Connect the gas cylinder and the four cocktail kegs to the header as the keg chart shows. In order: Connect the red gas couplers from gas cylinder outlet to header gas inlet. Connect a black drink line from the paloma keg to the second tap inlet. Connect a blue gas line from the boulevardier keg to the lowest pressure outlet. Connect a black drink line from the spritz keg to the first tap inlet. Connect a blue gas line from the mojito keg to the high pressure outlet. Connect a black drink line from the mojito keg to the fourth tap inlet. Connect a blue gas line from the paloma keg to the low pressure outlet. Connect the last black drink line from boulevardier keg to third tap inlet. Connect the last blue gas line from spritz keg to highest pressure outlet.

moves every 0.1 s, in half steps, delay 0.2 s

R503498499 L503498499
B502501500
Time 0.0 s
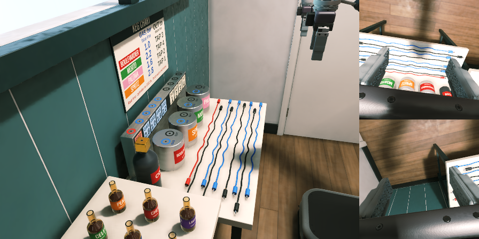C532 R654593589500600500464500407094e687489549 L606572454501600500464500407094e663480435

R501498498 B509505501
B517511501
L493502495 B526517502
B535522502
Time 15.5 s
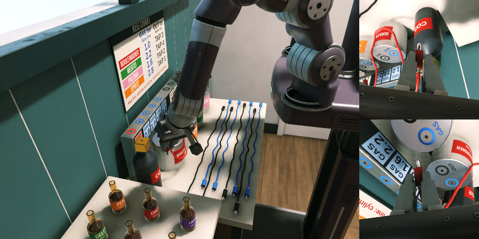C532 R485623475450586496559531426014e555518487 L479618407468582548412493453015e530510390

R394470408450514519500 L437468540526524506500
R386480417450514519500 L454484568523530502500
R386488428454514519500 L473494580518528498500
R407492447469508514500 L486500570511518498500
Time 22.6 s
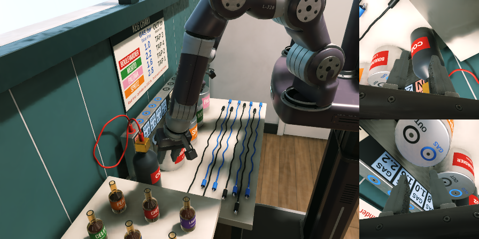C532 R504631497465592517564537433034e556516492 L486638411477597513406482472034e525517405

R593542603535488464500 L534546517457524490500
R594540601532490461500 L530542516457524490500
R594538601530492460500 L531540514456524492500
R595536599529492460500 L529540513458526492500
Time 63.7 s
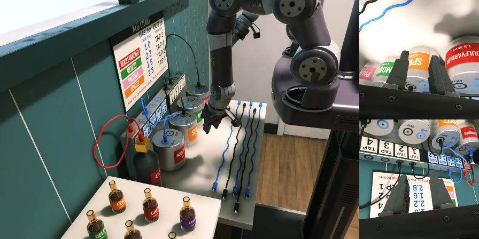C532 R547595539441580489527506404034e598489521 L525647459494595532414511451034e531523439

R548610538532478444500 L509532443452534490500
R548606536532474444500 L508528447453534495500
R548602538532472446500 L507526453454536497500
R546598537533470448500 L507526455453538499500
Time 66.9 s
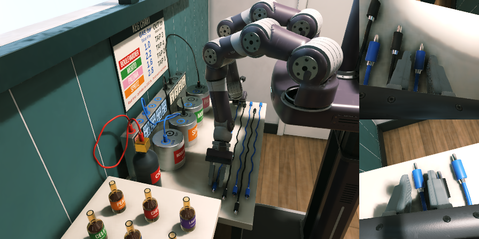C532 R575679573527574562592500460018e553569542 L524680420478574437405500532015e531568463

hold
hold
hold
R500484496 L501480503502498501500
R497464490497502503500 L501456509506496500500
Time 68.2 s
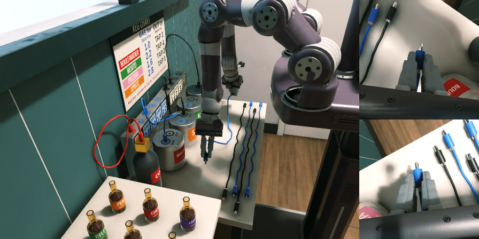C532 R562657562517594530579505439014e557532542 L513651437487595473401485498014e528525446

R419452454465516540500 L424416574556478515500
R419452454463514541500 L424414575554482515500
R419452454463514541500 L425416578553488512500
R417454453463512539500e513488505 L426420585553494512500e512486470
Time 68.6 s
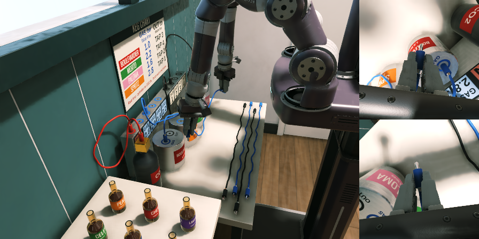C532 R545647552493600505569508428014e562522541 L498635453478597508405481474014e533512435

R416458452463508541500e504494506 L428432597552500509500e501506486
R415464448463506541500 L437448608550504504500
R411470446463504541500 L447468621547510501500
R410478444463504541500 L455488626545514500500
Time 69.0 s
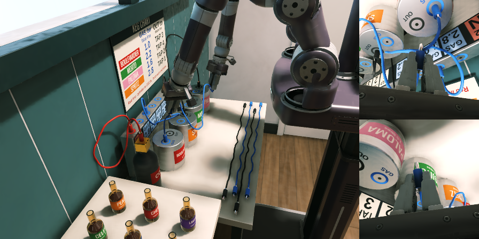C532 R529639543466592482561507421014e564520541 L483620472471587540408486464014e533512432

R412488440463502539500 L463502629541516499500
R417498442467500535500 L469510623536516497500
R437504452481500522500 L479510597522510498500
R457506468 L488508564
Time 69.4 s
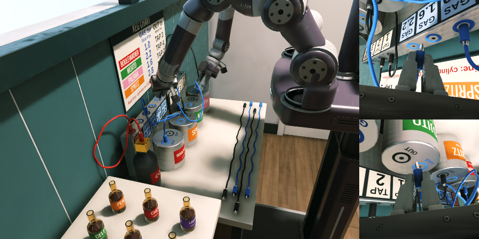C532 R510635531444573461559502419014e558529542 L473618498477571566405498470014e525524440

R479502481 L497504531
hold
hold
hold
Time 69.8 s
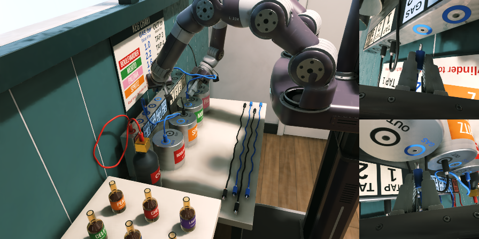C532 R502637525439567457558501419014e555532539 L470620509480567572404500473014e523529444

L501500498
hold
hold
hold
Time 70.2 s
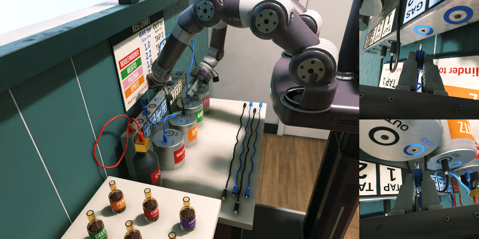C532 R502637525439567457558501419014e555532540 L470620509480567571404500473014e523529444

hold
hold
R500498500
hold
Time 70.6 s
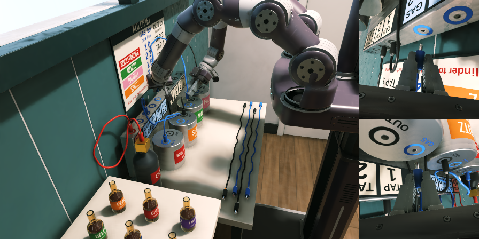C532 R503637525439567457558501419014e555532540 L470620509480567571404500472014e523529444

hold
hold
R503508497 L503508499
R505518498 L503520499
R505522498 L503526499
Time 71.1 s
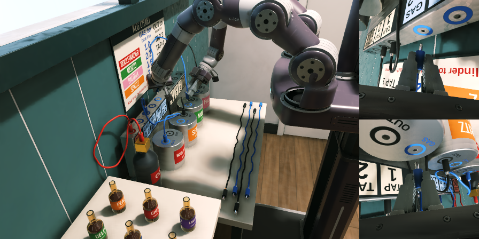C532 R502637525439567457558501419014e555533540 L470620509480567571404500472014e523530444

R503520499 L503524499
R501516498 L501520496
R503516497 L501518496
R503516497 L501516496
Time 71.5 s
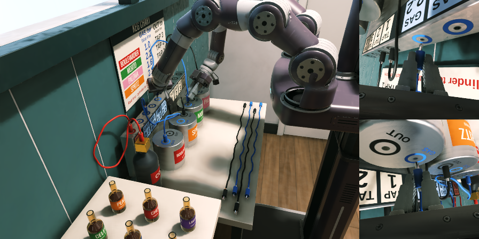C532 R503642526439567457558501419014e554537541 L470625510480567571404500473014e522534445

R503516499 L503514499
R503512497 L503514499
hold
R503506497500500496500
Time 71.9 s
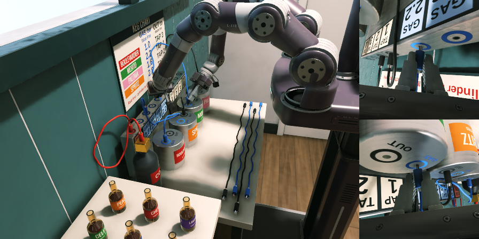C532 R503644526438566457558502419014e553540541 L470628509479566572404500472014e521536445

hold
hold
R503516497 L503520499
R503526497 L504534500
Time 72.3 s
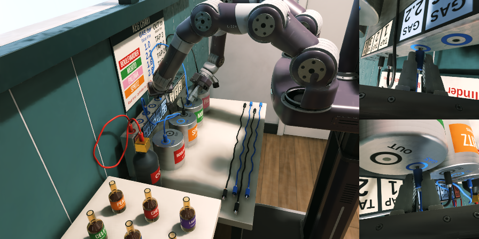C532 R503644526438566457558501419014e553540541 L470628509479566572404500472014e521536445

R501530496 L504540500
R501536496 L505546498
L505542498
L505540498
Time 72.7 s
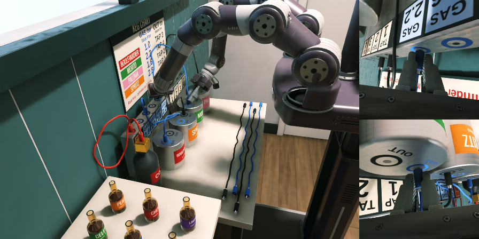C532 R503646526437565457558502418014e553543542 L470630509478564574404499472014e520539445

hold
hold
R501516496 L503522499
R501504496 L503508499
R501498496 L503498499
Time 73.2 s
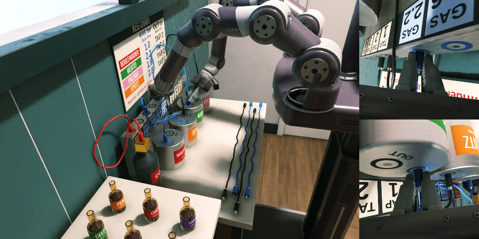C532 R503646526437564457558502418014e553543542 L470630509478563574404499472014e520539445

R501494496 L503492499
R503492497
hold
hold
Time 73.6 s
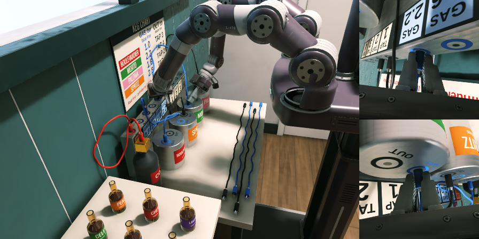C532 R502646526440567457558500419014e553540541 L470630509480567571404500473014e521537445

R503496497500500500500 L503490497
hold
hold
hold
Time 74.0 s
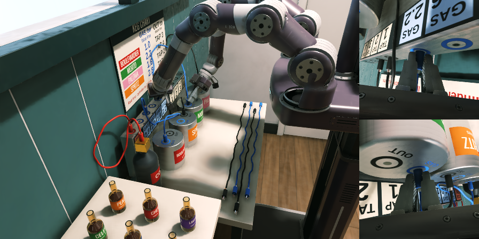C532 R502646526440568457558500419013e553540541 L470630510480568571404500472013e521536445

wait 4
R503496497500500500521 L503490497504500501521
hold
L507502494
hold
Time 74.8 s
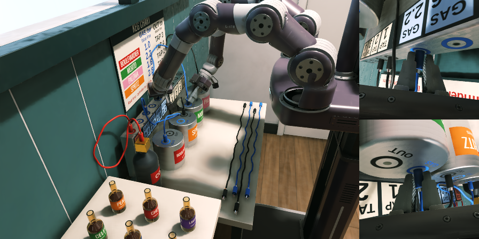C532 R503645526440568457558500419034e553540541 L470628510479567572404499472034e521536445

R502498501 L500502494
R516486508499500502500 L508492475
R537470521 L517480451
R564454535 L527466418
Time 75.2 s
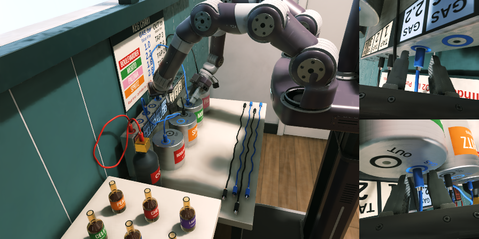C532 R503645526440568457558500419034e554539542 L470628509479567572404500472034e521535444

R583446545 L532458395
R597448544 L537454383
R604458541 L539458382498502499500
R610472532500498500500 L545462384
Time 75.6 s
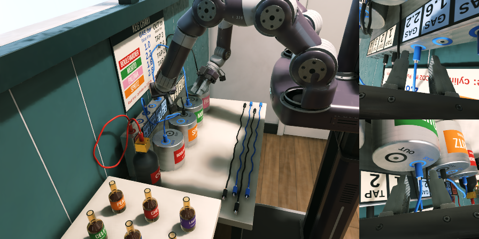C532 R517636534439567458558501418034e566529549 L476621492479566572404500472034e524523432

R607484522 L550470393
R587492514 L547482417
R557496507 L537494448
R528500500 L520500476
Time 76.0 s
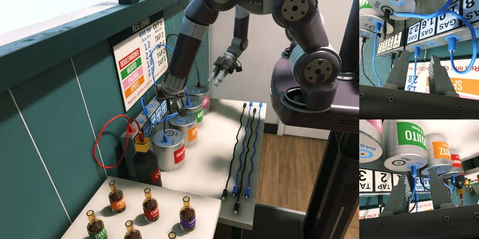C532 R538631541439567457558501419034e581524557 L485613469479566572404499472034e530513419

R509500499
R503500499
hold
hold
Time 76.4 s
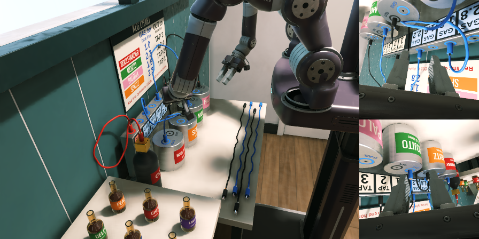C532 R543631541440567457558500419034e584524558 L488613465480567572404500473034e530512418

hold
R503498497 L503498497
L503498497
hold
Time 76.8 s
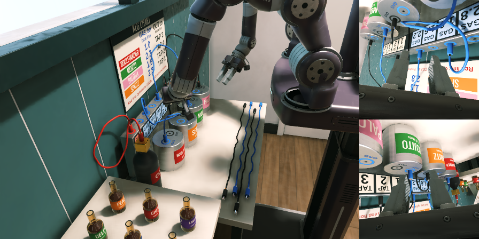C532 R544631541440567457558501419034e584524559 L488613465480567572404500473034e530512418

R503498499
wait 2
R506504500502500494500 L511508489493498497500
R514514503508498484500 L522524476482496495500
R528526506518496470500 L541548460467496491500
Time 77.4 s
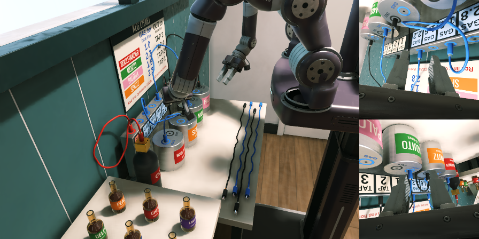C532 R544631541440567457558500419034e584524558 L488613465480567571404500473034e531512418

R541538511526492456500 L561572442449496487500
R550544515532490450500 L572582431439498485500
R550546520535490447500 L575584428436502484500
R550546520537490448500 L574580430435508485500
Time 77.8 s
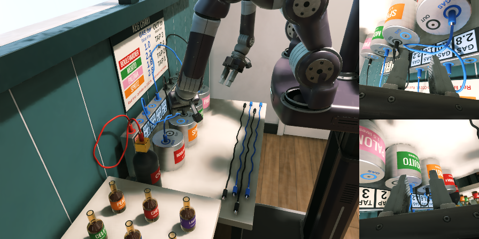C532 R550638544459584465561497421034e579521554 L498625456484585550405499470034e533511421

R550546521541488449500 L570576431436512488500
R550544520542486452500 L567572432435516490500
R550542520543484455500 L567568434437520491500
R548540519544482457500 L562564438438526493500
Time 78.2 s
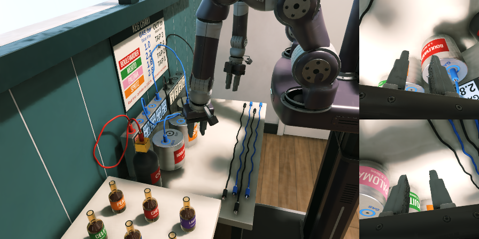C532 R560648548494599489566496425034e568523548 L512641441494599509403496477034e529517433

R547540518546478458500 L557560443440530494500
R543538517547474462500 L553556447443532497500
R537538516548472465500 L546554453445536498500
R533538515548468471500e432600444 L539554461448540501500
